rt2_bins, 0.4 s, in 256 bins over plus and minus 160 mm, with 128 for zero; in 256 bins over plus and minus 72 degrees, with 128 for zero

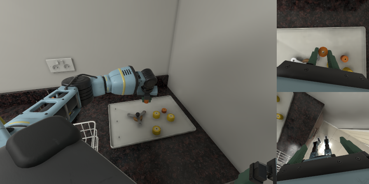R 260 -112 282, 19 0 -98, 0 -100 0, 110. L 604 356 82, 31 19 -93, 55 -84 1, 30. Base. Head 35 34. Camera 77 50 554, 68 47 -56, 57 -82 0

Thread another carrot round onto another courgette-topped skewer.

0 128 128 128 128 128 128 0 74 178 150 128 128 128 252 128 128 128 128 128
